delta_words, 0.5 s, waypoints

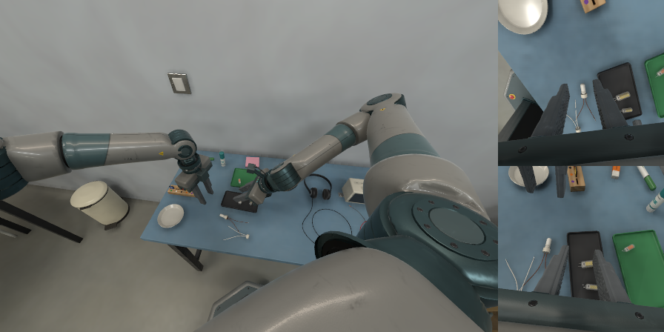R -38 589 374, -56 78 26, 42 -1 91, 40. L -168 569 353, 10 99 -4, 42 0 91, 40. Camera 696, 0 74 67, 100 0 0

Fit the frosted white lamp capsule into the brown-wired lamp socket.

done
